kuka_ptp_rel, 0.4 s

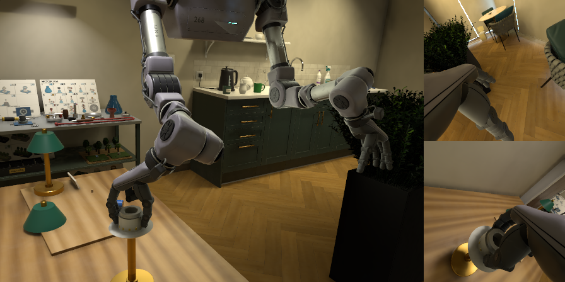R joints 25 0 56 -27 -107 131, 460 -368 942, 0 0 -100, -68 -73 0, 44, tips 14 16 124, 23 76 125, 5 75 125, -12 43 56, -28 40 52. L joints 19 2 92 146 101 -91, 534 282 1016, 19 -4 -98, 8 -100 5, 96, tips 15 12 123, 26 -105 124, 5 -106 125, -16 -106 122, -40 -102 103. Torso joints 660. Base. Camera 1093 -501 1303, -86 43 -27, 43 90 5

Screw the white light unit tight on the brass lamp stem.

R: PTP_REL {A1 2.37, A2 0.80, A3 -3.04, A4 3.99, A5 -1.97, A6 6.00}
R: GRIP(47.4)
R: SET_thumb({thumb_x -1.4, thumb_y -8.9, thumb_z 1.0})
R: SET_index({index_x 0.2, index_y 5.7, index_z 1.0})
R: SET_middle({middle_x 0.0, middle_y 5.1, middle_z 0.3})
R: SET_ring({ring_x 0.0, ring_y -1.8, ring_z -0.1})
L: PTP_REL {A1 0.04, A2 0.01, A3 -0.07, A4 0.01, A5 -0.04, A6 0.02}
